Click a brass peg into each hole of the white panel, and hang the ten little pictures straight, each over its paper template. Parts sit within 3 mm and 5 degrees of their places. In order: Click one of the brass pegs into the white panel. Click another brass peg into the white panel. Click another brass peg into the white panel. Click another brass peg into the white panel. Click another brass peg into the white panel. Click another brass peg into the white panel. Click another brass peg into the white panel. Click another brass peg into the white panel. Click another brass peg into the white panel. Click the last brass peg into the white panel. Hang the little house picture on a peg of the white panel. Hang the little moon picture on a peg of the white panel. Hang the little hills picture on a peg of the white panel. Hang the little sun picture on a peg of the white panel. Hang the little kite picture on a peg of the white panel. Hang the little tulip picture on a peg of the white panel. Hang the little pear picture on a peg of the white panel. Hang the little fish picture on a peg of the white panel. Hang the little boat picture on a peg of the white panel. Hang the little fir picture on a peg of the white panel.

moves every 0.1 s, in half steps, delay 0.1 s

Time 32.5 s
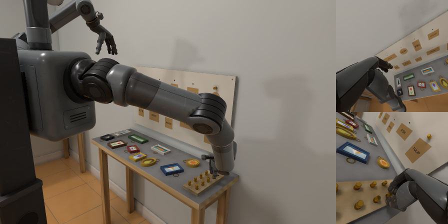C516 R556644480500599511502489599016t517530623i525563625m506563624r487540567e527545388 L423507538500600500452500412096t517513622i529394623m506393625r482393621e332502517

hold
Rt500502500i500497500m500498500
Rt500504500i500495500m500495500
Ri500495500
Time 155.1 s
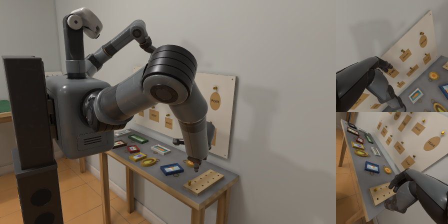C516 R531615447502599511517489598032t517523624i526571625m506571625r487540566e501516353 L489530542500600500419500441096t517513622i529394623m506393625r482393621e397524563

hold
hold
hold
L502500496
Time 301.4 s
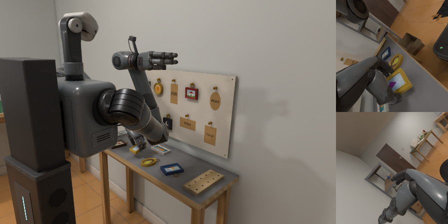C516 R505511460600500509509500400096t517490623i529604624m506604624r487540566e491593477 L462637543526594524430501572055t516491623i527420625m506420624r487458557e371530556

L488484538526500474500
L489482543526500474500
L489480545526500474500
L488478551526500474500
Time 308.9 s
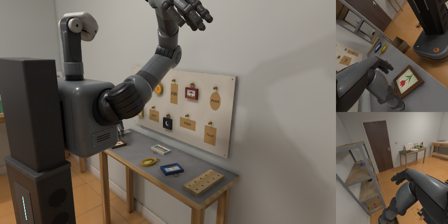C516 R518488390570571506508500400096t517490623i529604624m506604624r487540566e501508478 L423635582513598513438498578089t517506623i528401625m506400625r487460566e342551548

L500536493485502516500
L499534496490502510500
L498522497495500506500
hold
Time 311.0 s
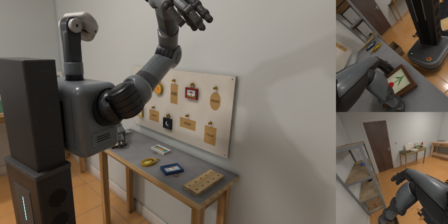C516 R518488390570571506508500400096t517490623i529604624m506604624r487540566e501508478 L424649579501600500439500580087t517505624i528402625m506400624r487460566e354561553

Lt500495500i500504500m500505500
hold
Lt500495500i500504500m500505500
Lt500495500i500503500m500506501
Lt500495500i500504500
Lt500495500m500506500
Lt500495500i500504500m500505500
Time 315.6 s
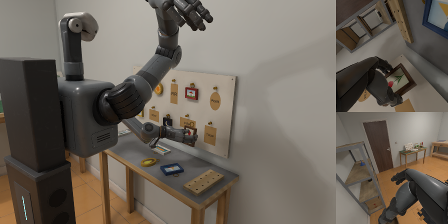C516 R519488390570571506508500400096t517490623i529604624m506604624r487540566e501508478 L534611521571511569430500572070t516495624i528409625m506409624r487458557e410567548

L583484474511500487500e566518447
L565488484507502490500e548512457
L544492495504502495500
L520496503
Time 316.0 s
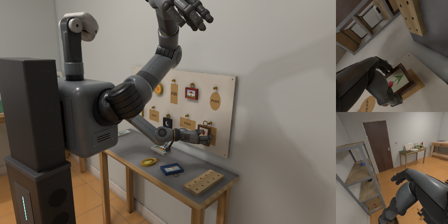C516 R519488390570571506508500400096t517490623i529604624m506604624r487540566e501508478 L549608515572501570430501572070t516495624i528409625m506409624r487458557e424571537

hold
hold
hold
L503504508500500503500
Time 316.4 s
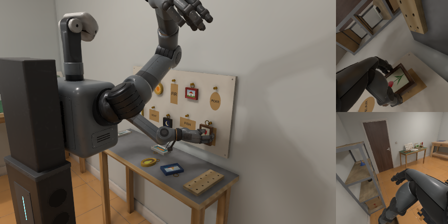C516 R518488390570571506508500400096t517490623i529604624m506604624r487540566e501508478 L551607515572500569431501572070t516495624i528409625m506409624r487458557e426571535

L506508515499500506500
L509508519
L511504519500498503500
L515502517
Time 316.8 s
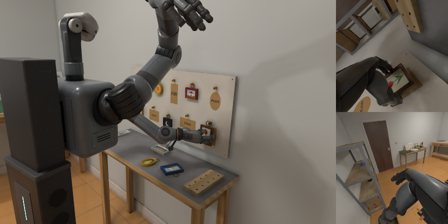C516 R519488390570571506508500400096t517490623i529604624m506604624r487540566e501508478 L553609519572502569431499572070t516495624i528409625m506409624r487458557e426571535

L516502515498500501500
L511506512
L508508507
L508510507
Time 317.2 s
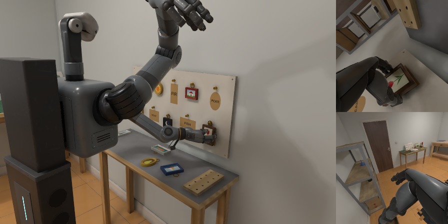C516 R519488390570571506508500400096t517490623i529604624m506604624r487540566e501508478 L556610522572503570430499572070t516495624i528409625m506409624r487458557e427571533

L510508510t502481499i499510500m500510499r500499500
Lt501494500i500503500m500503500r500499500
L502500503t500501500i500499500m500499500r500501500
L501500502500500500500t500501500i500498500m500498500r500501500
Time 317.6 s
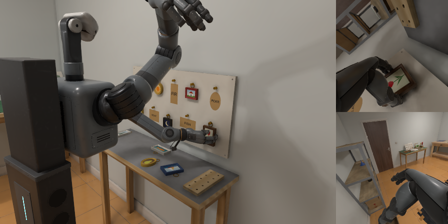C516 R518488390570571506508500400096t517490623i529604624m506604624r487540566e501508478 L557611523572503570430499572071t517496623i528409625m506409624r486457557e428572532

L501500502t500501500i500498500m500498500
Lt500501500i500498500m500497500
Lt500506500i500495500m500494500r500500502
Lt500511500i501493501m500488501r500501505
Lt500509500i501494500m500487500r500501505
Lm500489500r500501506
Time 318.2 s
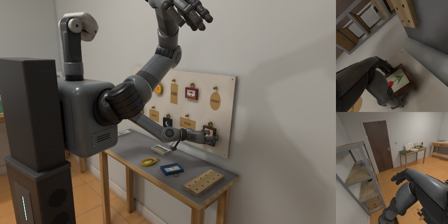C516 R518488390570571506508500400096t517490623i529604624m506604624r487540566e501508478 L557611523572503570430499572086t516504624i528401625m506402624r487459559e428572532

Lm500493500r500501505
Lm500497500
Lr500500502
Li500495498m500502500
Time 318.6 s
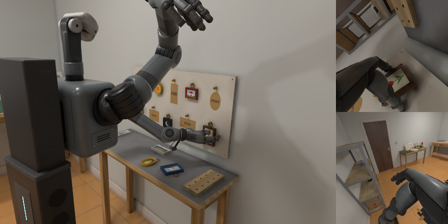C516 R518488390570571506508500400096t517490623i529604624m506604624r487540566e501508478 L557611523572503569430499572095t516508623i528403626m506391624r487460566e428572532

Lm500503500
L499500498i501494497m500504500
L486500488i501494497
L471500474t501497500i500497498m500503500e486498515
L458498463496500501500t501494501i500501499m500506501e478498521
L449498458491500504500t500494500i500501499m500506500e472500526
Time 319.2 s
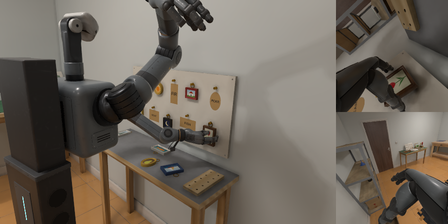C516 R519488390570571506508500400096t517490623i529604624m506604624r487540566e501508478 L554611520572503570430499572093t517508623i528401626m506396624r487460566e427572534

L442500458480498510500t500496500i500499498m500505500e467498529
L440498465472496513500i500497498m500505500e465496530
L438498473470494517500m500504500e464490532
L441500481470494520500i500502499e470480530
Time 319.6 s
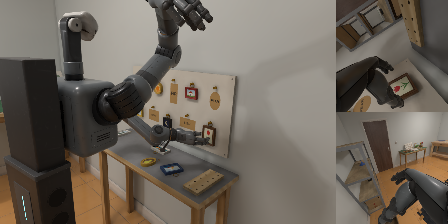C516 R519488390570571506508500400096t517490623i529604624m506604624r487540566e501508478 L544611512571515569430504571082t517501624i528404626m506402624r487460566e420571540

L442500488472494523500t500495500i500501500m500502500
L440502492473494524500t499500500i500501500m500501500
L438502496476496525500t500501500i500501500
L437504502477498526500
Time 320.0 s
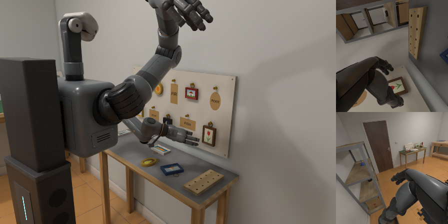C516 R519488390570571506508500400096t517490623i529604624m506604624r487540566e501508478 L528612508562544565426507567078t517499624i528404625m506406624r487460566e413566546

L436508507478500528500
L435510510480502530500e466436525
L436514514481502531500e470434520
L439514518481502531500
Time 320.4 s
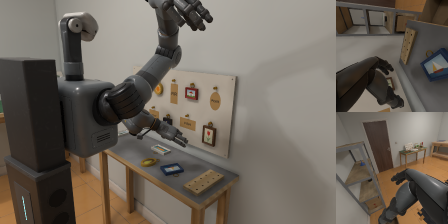C516 R518488390570571506508500400096t517490623i529604624m506604624r487540566e501508478 L514615509551566556425502566079t517501624i528406625m506406624r487460566e404556553

L440518519481504531500
L441522521482506533500
L445526523479508533500
L449530522478508531500
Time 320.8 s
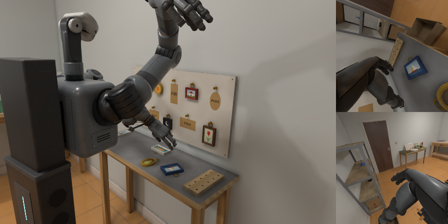C516 R518488390570571506508500400096t517490623i529604624m506604624r487540566e501508478 L499620513535583544428493569079t517501624i528406625m506406624r487460566e397543555

L454534521476506528500
L458538521474504526500e535414470
L465542516472504526500e575396443
L473544517471504521500e618396407
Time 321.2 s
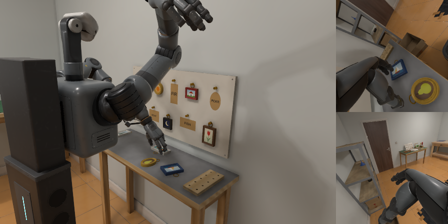C516 R518488390570571506508500400096t517490623i529604624m506604624r487540566e501508478 L488628517518595527434492575079t517501624i528406625m506406624r487460566e399527552

L481546521470498517500e621438404
L485546521472496516500e584498442
L487548512479498513500e541536488
L489544505489498508500e514544512
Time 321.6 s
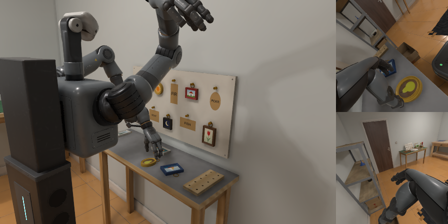C516 R519489390570571506508500400096t517490623i529604624m506604624r487540566e502508478 L483638520504600505435499576079t517501624i528406625m506406624r487460566e421514536

L494526502495498504500
hold
L500500497
hold
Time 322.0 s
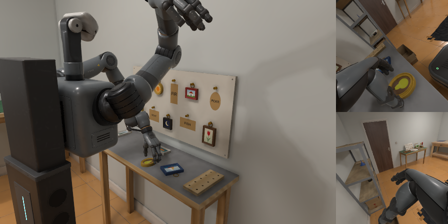C516 R518488391570571506508500400096t517490623i529604624m506604624r487540566e501508478 L482644521500600500434500575079t517501624i528406625m506406624r487460566e422520537

hold
L496502501500502500500
L492504499
L490506497500502500500
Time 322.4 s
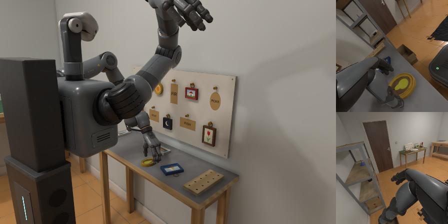C516 R518488390570571506508500400096t517490623i529604624m506604624r487540566e501508478 L481644521500600500435500576079t517501624i528406625m506406624r487460566e422520537

L492506499500502500500e494510509
L494508499e494510509
L498510501e496512508
L500512500e496512508
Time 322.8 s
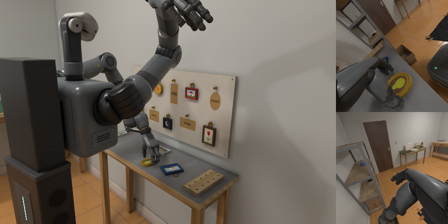C516 R519488390570571506508500400096t517490623i529604624m506604624r487540566e501508478 L480646521500600500436500577079t517501624i528406625m506406624r487460566e421522539

L500512500e496514508
L500510500e496514508
L500510500e496514508
L500508500e498512507
